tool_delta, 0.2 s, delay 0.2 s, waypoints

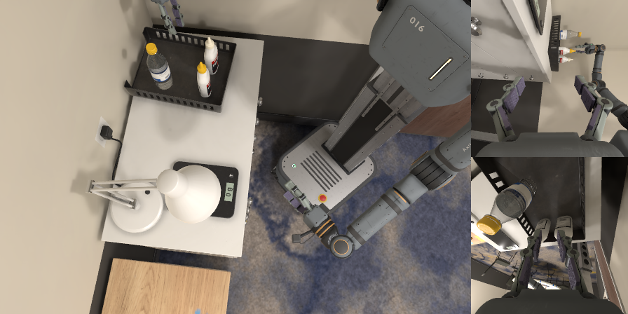R -190 915 723, 18 94 -29, 52 16 84, 30. L 162 1065 227, -63 14 76, -9 -99 11, 92. Camera 2077, 0 95 30, 100 0 0

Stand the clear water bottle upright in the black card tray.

R448467487505481513500 L499500500499500500500
